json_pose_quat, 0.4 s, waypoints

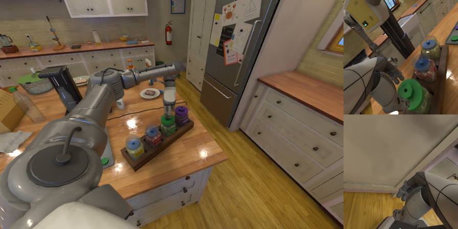R -20 -318 472, 0 0 -100, -93 -37 0, 30, tips 15 28 134, 25 74 135, 6 74 135, -11 74 131. L 603 415 1108, 0 0 -100, 79 61 0, 47, tips 13 -19 134, 25 -83 136, 6 -82 135, -11 -45 65. Base. Head 35 40. Camera 124 50 1601, 62 44 -65, 57 -82 0
{"right": {"position": [-0.020, -0.318, 0.472], "rotation": [0.002, -0.828, 0.560, 0.000], "gripper": 0.030, "thumb": [0.015, 0.028, 0.134], "index": [0.025, 0.074, 0.135], "middle": [0.006, 0.074, 0.135], "ring": [-0.011, 0.074, 0.131]}, "left": {"position": [0.603, 0.415, 1.108], "rotation": [0.000, -0.440, -0.898, -0.002], "gripper": 0.047, "thumb": [0.013, -0.019, 0.134], "index": [0.025, -0.083, 0.136], "middle": [0.006, -0.082, 0.135], "ring": [-0.011, -0.045, 0.065]}, "base": [0.000, 0.000, 0.000], "head": [0.612, 0.699]}

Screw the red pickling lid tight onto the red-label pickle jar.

{"right": {"thumb": [0.014, 0.027, 0.134]}, "left": {"position": [0.608, 0.451, 1.139], "rotation": [0.002, -0.222, -0.975, -0.002], "gripper": 0.045, "index": [0.025, -0.081, 0.136], "middle": [0.007, -0.081, 0.135], "ring": [-0.011, -0.044, 0.071]}, "base": [0.000, 0.000, -0.001]}
